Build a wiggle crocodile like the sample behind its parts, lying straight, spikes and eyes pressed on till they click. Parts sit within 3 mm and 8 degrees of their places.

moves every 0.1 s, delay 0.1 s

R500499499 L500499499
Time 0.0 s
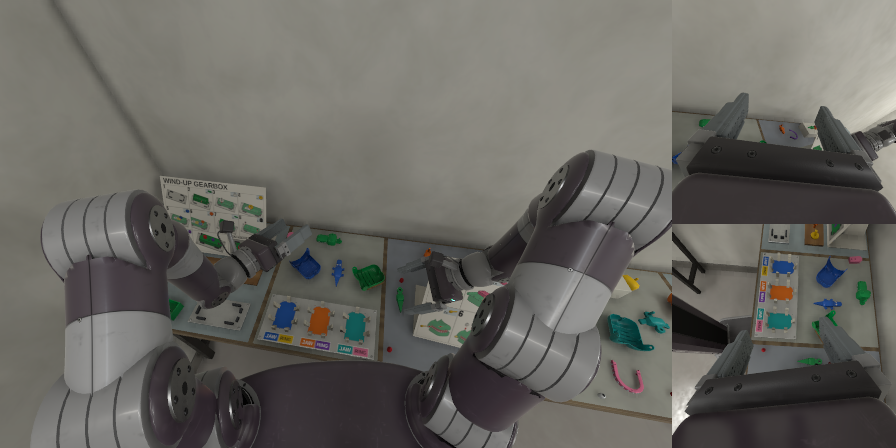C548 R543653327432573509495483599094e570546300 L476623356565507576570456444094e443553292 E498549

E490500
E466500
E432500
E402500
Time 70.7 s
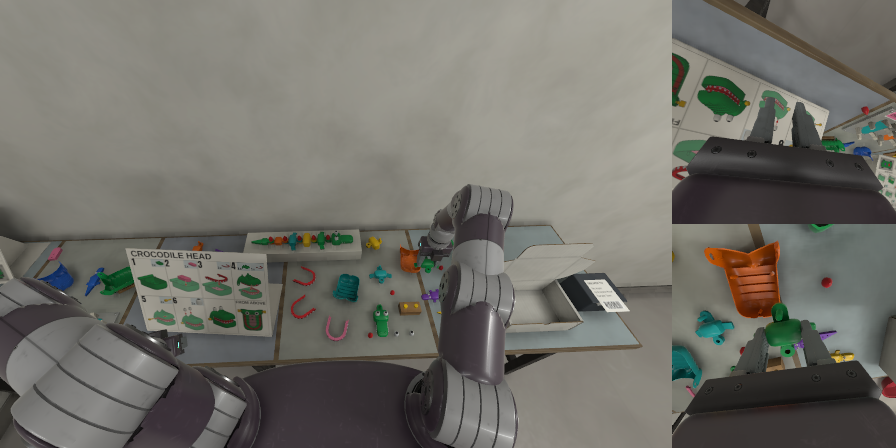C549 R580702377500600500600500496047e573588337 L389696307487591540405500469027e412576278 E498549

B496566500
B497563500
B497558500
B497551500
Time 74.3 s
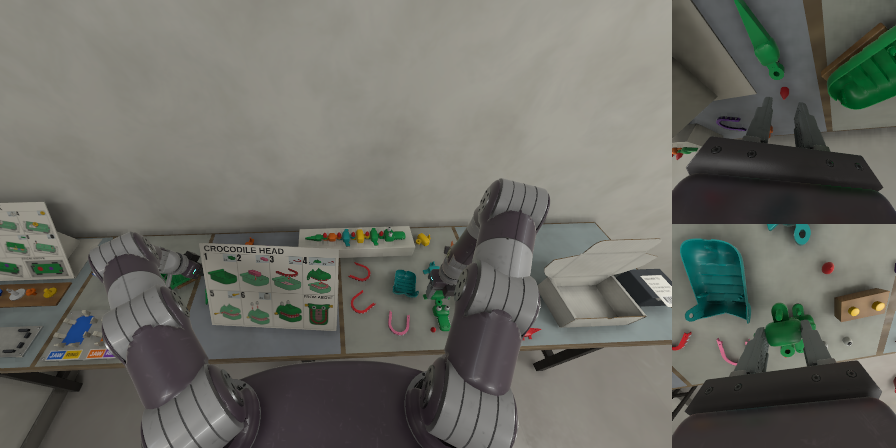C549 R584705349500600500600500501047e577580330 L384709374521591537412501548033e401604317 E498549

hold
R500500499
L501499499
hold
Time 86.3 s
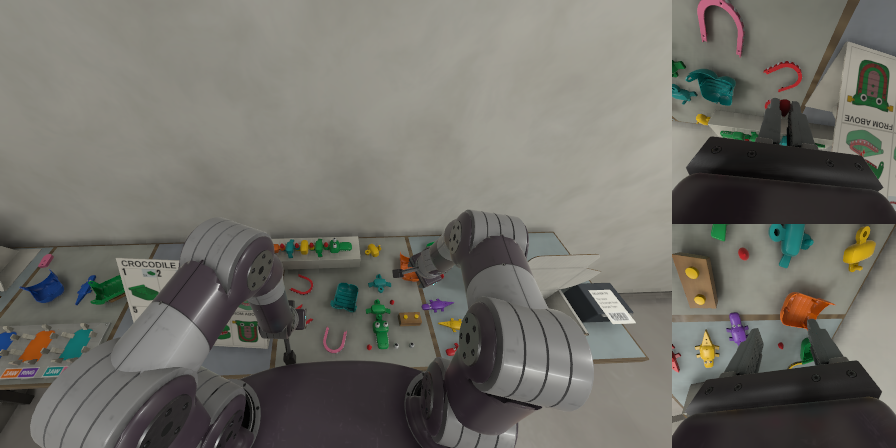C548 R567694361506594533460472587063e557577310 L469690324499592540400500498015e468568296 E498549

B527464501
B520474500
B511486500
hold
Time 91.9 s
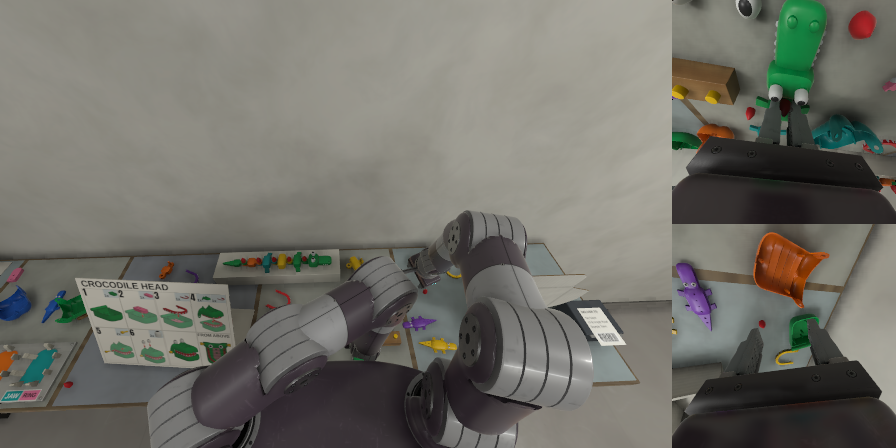C548 R566694361506594533460472587063e557578310 L518717321499591541400500498015e519594298 E498549

hold
L499503499
L499505499
L499508500
L498510500
L498510500
L498511500
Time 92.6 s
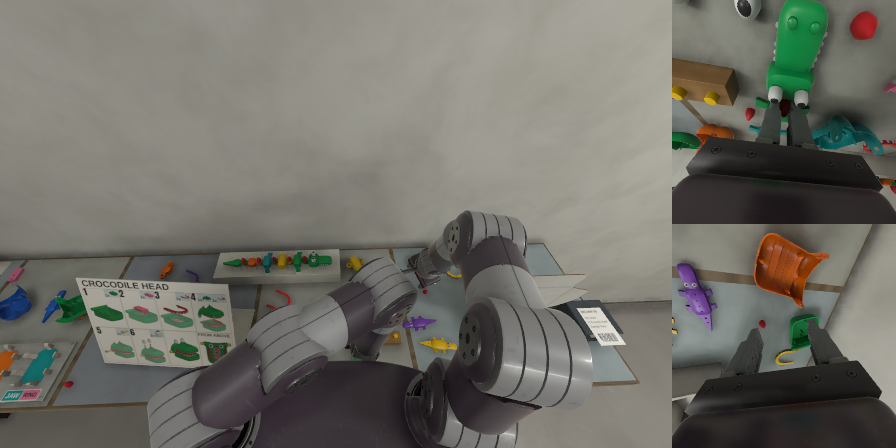C548 R566694361507594534460472587063e557578311 L518717322499591541400500498015e519595299 E498549

L498512500
L498513500
hold
L498512500
L498507499
L499502499
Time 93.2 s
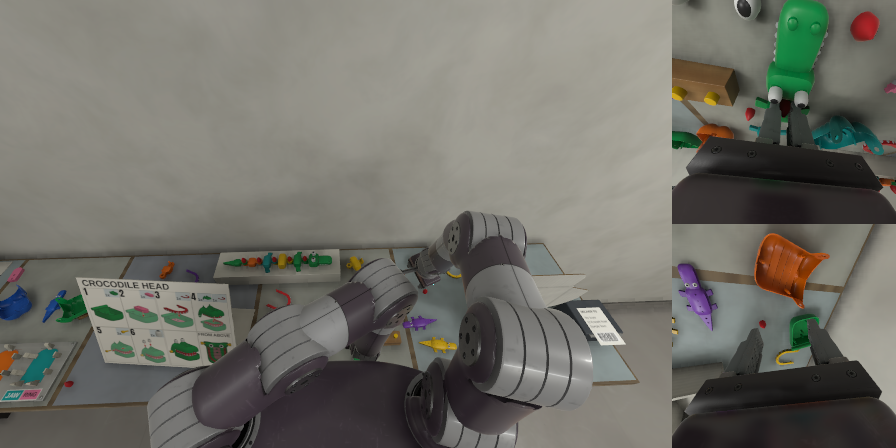C548 R566694361507594534460472587063e557578311 L518717322499591542400500498015e519596299 E498549

L499501499
hold
hold
hold
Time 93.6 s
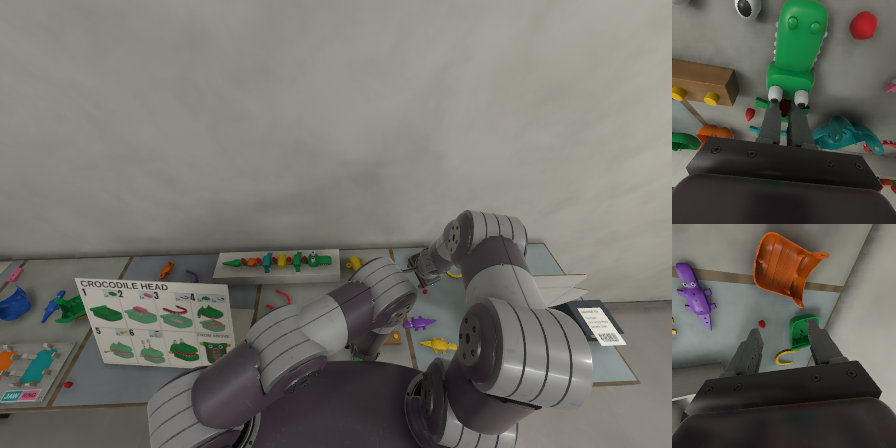C548 R566694361506594533460472587063e557578310 L518717321499591541400500498015e519595298 E498549

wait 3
L499500499
L499499499
L499498499
hold
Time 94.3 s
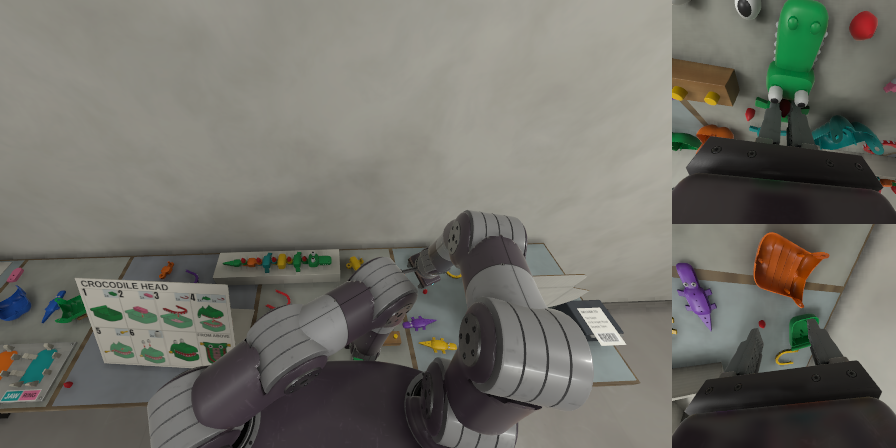C548 R566694361506594533460472587063e556578310 L518717321499591540400500498015e519595298 E498549

hold
hold
R499499499500500500512 L500500499500500500540
L500500499500500500540
L499499499500500500540
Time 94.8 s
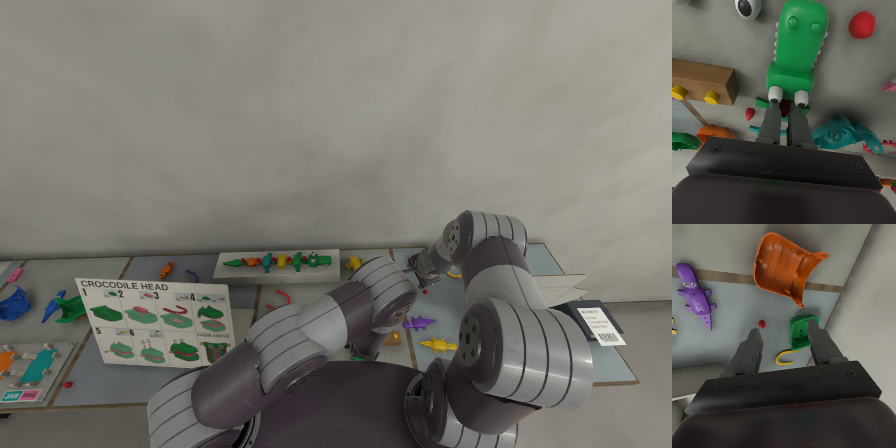C548 R566694361506594533460472587063e557577310 L518717321499592540400500498026e519595298 E498549

L499499499500500500512
hold
hold
hold
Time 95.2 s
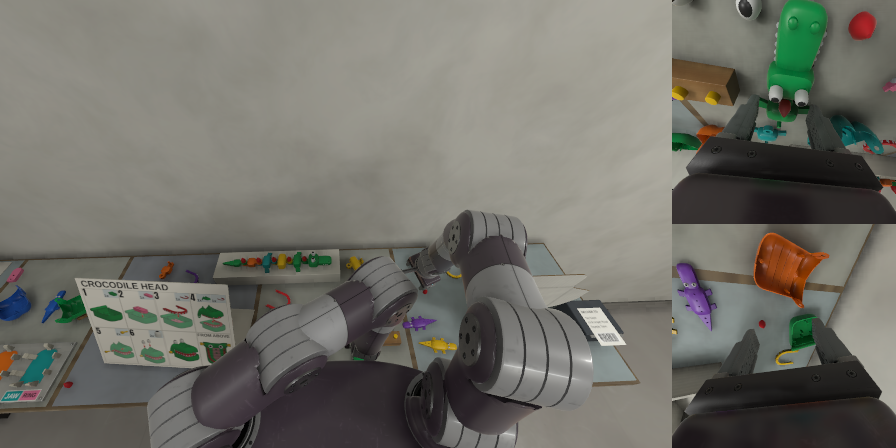C548 R566694361506594533460472587075e556577310 L518717321499592540400500498067e519595298 E498549

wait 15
Re499503496
Re498507488
R499499499e496513479
R500499500e496515477 L499495500
R501499501499499500500e497515480 L499488501
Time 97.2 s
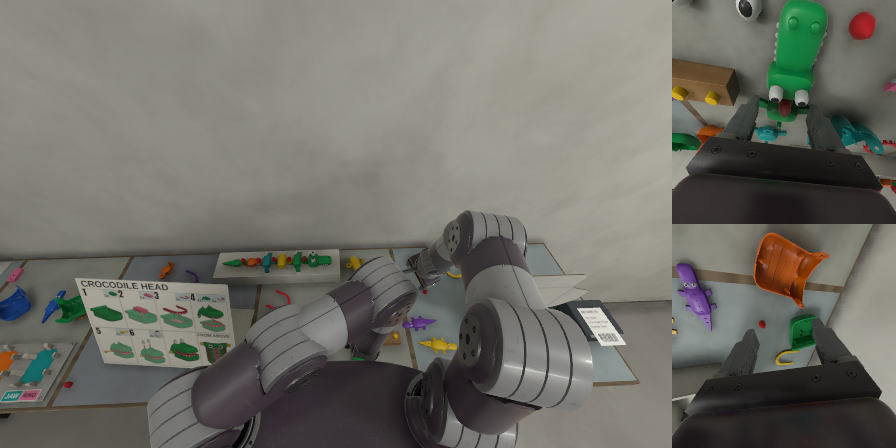C548 R566694361506594533460472587075e556578310 L518717321499592540400500498067e519595298 E498549

R504500505498499500500e499516484 L501481507
R508500509497498500500e501519487 L502477516501500499500
R509499511494498499500e501516493 L504480529502500500500e492488506
R509499512492498498500 L507487542502499500500
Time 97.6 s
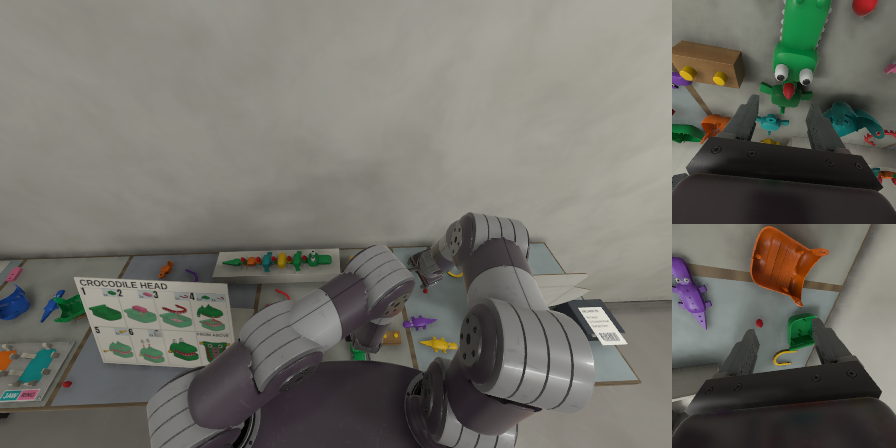C548 R567694362505594535459470586075e558578310 L518710324499592540400500498067e516586300 E498549

R510500513491498498500e504507512 L508495547501499500500
R510501513493497499500e508501519 L507500547502499500500e489507523
R510498513493498499500e510492534 L506501536
R510498512493498499500e509494533 L505501524
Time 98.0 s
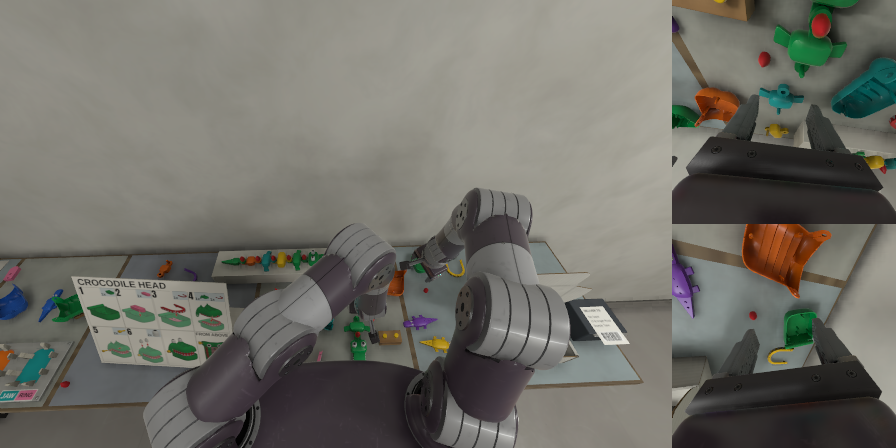C549 R572694368505596529454477586075e562575321 L521705344499591542400500497067e510585308 E498549

R510500512495498499500e507502519 L502503512e495508504
R509499512496498499500
R507498509497498499500e502508500
R505496509497499499500e500505501
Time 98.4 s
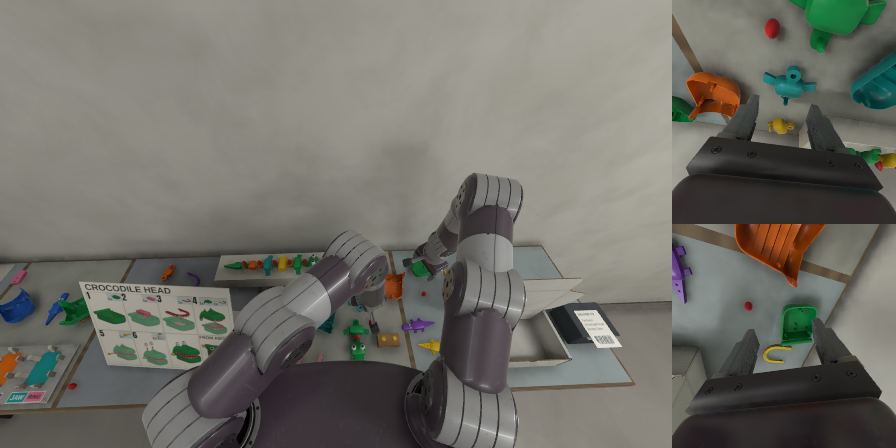C549 R576701372505597522451483586075e567579333 L523713351498590543400500497067e508595311 E498549

Re498505502
R501498504e496502502
hold
Re496501501 Le496502498
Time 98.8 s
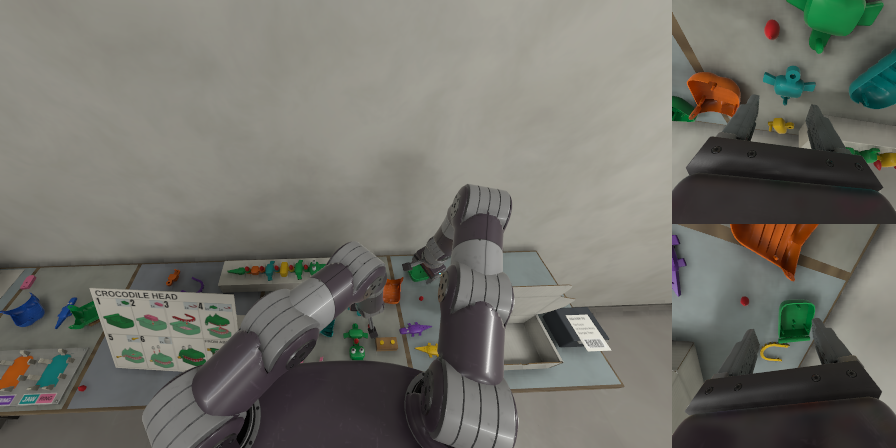C549 R577711374505597522450483585075e568589337 L523724351498590543400500497067e509604312 E498549

Re497501501
Re497501500 L499499499
Re498501500
Re498501499
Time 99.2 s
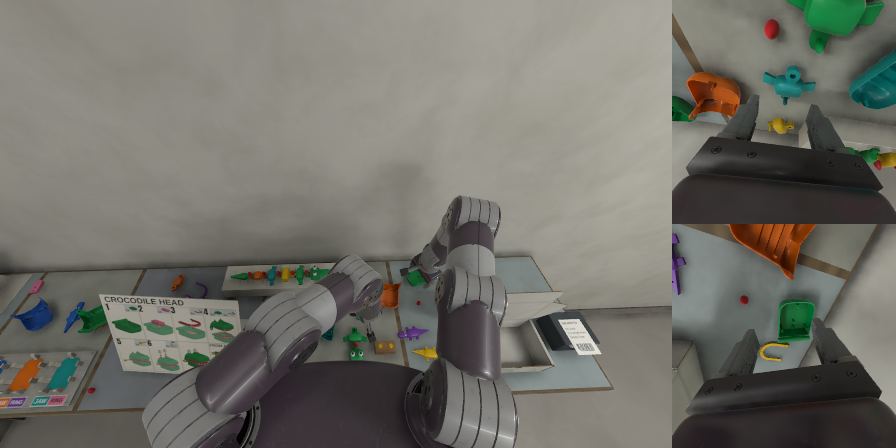C549 R577721374505598521450485585075e569599339 L523734351498590543400500497067e509615312 E498549

Re498501498
Re500501498
Re500500499
R499499498500500500500 L499499499
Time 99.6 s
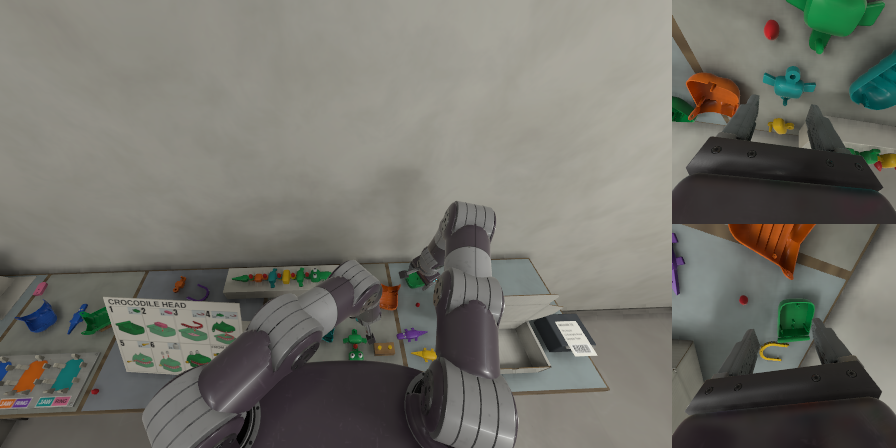C549 R577725375505598521450485586075e569602339 L523737351498590543400500497067e509618311 E498549

hold
hold
hold
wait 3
L499498499
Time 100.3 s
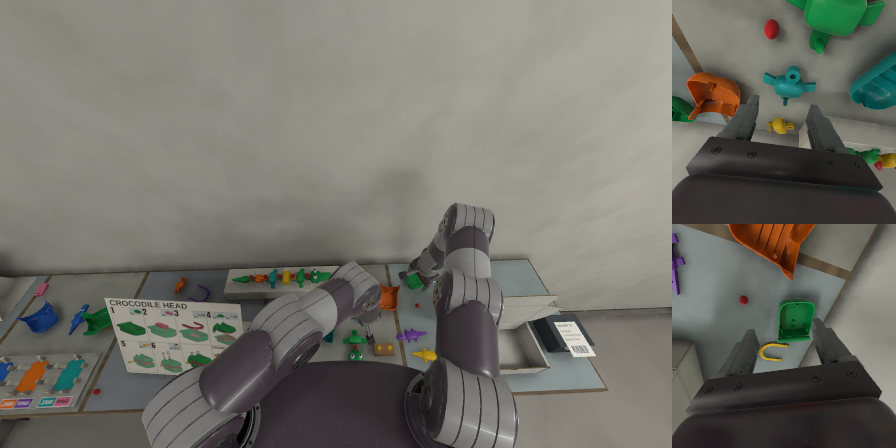C549 R577726375505598520450485586075e569603339 L523739351498590543400500497067e508620311 E498549

hold
hold
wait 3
L496504501
L495510503501501499500
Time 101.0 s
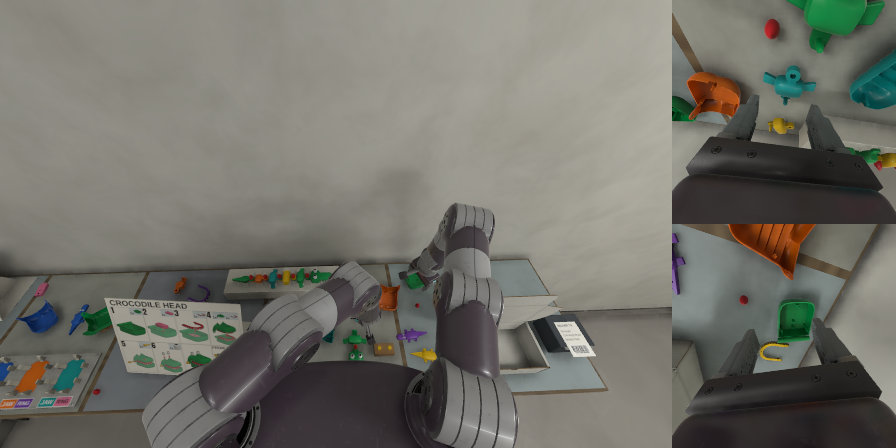C549 R577726375505598520450485586075e569603339 L523739351499590543400500497067e508620311 E498549

L495517505
L496522506500501500500
L498519506
L500512504
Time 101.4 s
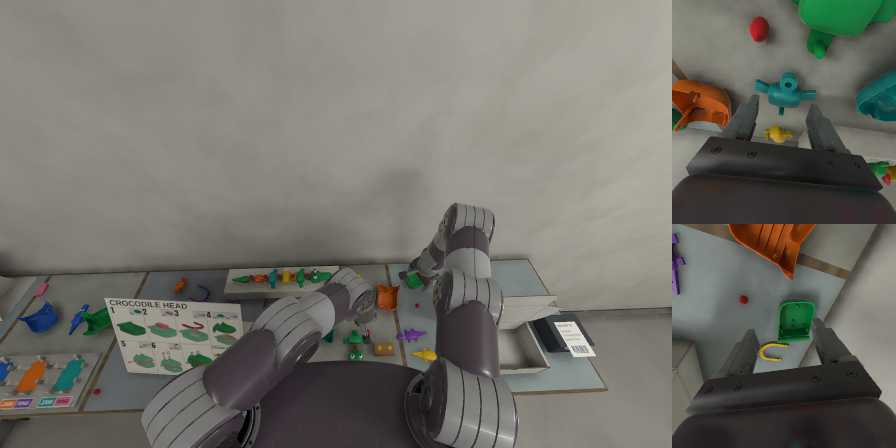C549 R577726375505598520450485586075e569603339 L521747353499590543400500498067e506627312 E498549

L500505501
hold
hold
hold
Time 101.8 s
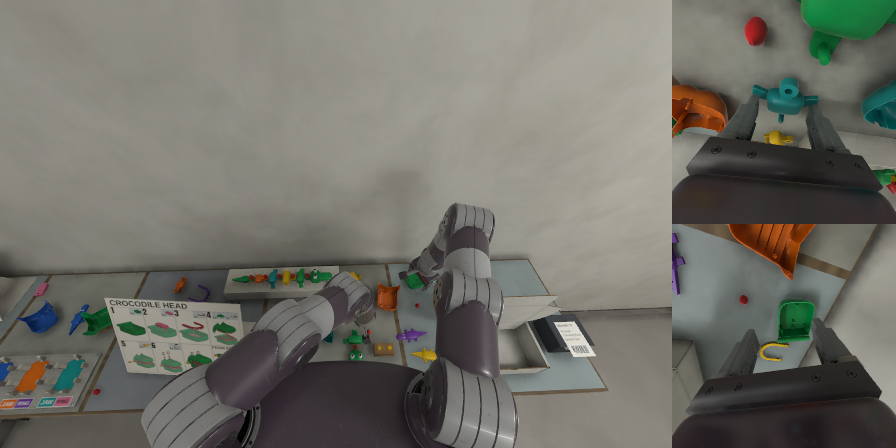C549 R577726375505598520450485586075e569603339 L521749354499590543400500498067e505632312 E498549

hold
L499499499500500500460
L499499499500500500460
L499499499500500500460
L499499499501500499490
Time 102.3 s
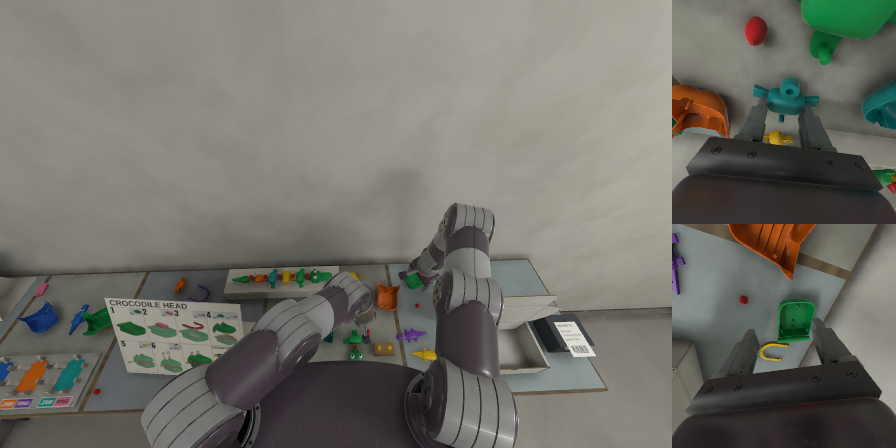C549 R577726375505598520450485586075e569603339 L521749354499590543400500498045e505632312 E498549

R499497499501499497500 L499496499501500499490
R500493501503499491500 L499492499500500500490
R499488502504498487500e481494498 L498487499
R493483502503498485500e473491501 L495476498
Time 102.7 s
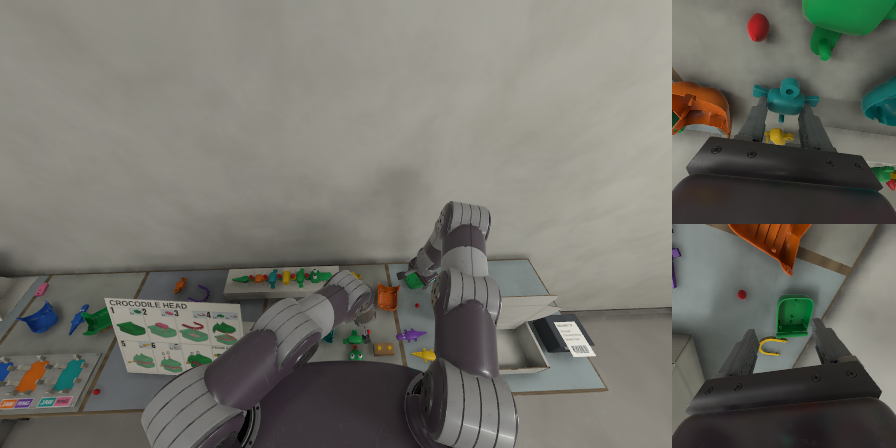C549 R578724375513596523448487585075e566602340 L521747354500590544400500499044e505630312 E498549

R486480502500500484500e467490503 L490465496
R482482502497501489500 L482459495
R478488503495501496500 L474459493
R471489505493502500500 L467463491
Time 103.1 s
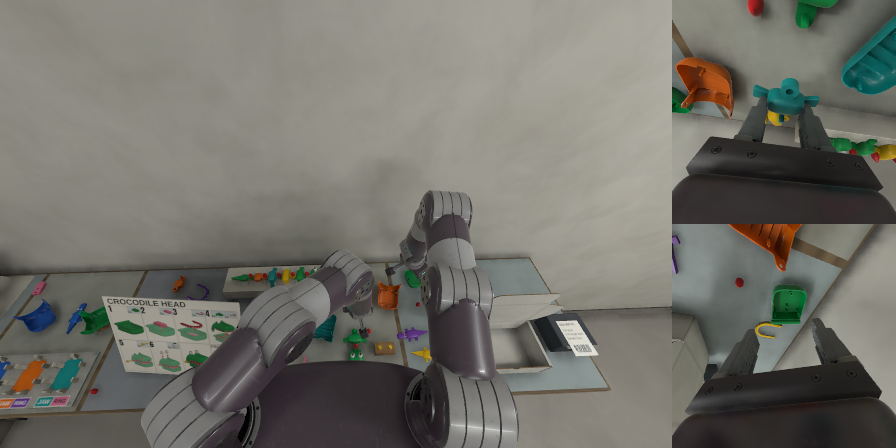C549 R573715377530593523446496584075e555595341 L518732354500590544400501499044e505613314 E498549

R463484508492502501500 L463464491
R457485508492502502500 L458468491
R455487508492502503500 L455471490
R453491508494502507500 L454473490
